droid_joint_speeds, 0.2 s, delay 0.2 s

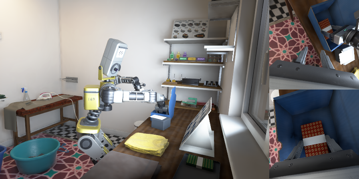R joints 87 -8 -103 53 -87 49 4, 551 155 27, 25 40 -88, 84 -54 0, 75. L joints 104 73 -94 136 -97 76 -98, 385 227 153, 40 -14 -90, 26 -93 26, 44. Torso joints 299. Base. Camera 15 -1306 507, 18 97 -16, 98 -18 3

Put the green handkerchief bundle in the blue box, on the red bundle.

[0.02, 0.01, 0.01, 0.01, 0.01, 0.01, 0.00, 0.11, 0.00, 0.00, 0.00, 0.00, 0.00, 0.00, 0.00, 0.60, 0.000, 0.000, 0.000, 0.00]
